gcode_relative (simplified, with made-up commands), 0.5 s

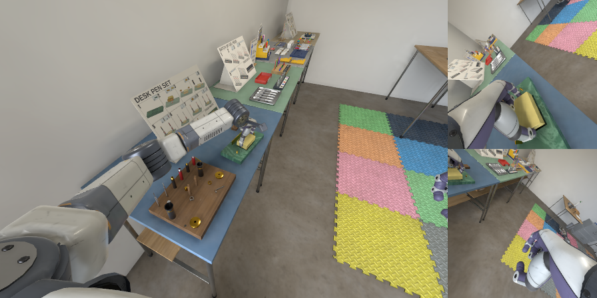R 470 -300 1012, 0 1 -100, 100 1 0, 11, tips 18 28 107, 18 66 108, 6 43 74, -10 41 66, -21 39 59. L 755 179 832, 6 8 -99, -98 21 -4, 49, tips 14 -2 124, 15 -87 122, 7 -45 63, -10 -43 56, -22 -42 51. Head 22 42. Camera 127 32 1349, 68 28 -67, 38 -92 0

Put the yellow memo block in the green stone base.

T1 G91 G1 X0.0 Y0.0 Z0.0 A0.0 B0.0 C0.0 S11.8
T2 G91 G1 X-2.7 Y-1.0 Z-3.9 A-2.8 B2.8 C-0.1 S33.7
